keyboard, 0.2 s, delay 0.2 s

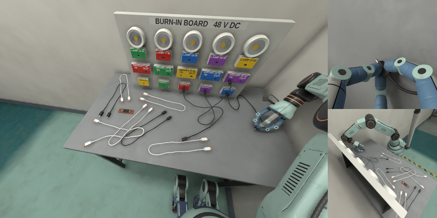R 480 493 256, -51 79 -33, 66 61 44, 8, tips 0 -10 143, 13 4 144, -12 4 144. Base. Head 10 54. Camera 1323, 0 80 59, 100 0 0

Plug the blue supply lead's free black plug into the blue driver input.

> r1 x8 index -2 -1 -1 middle 2 -1 -2
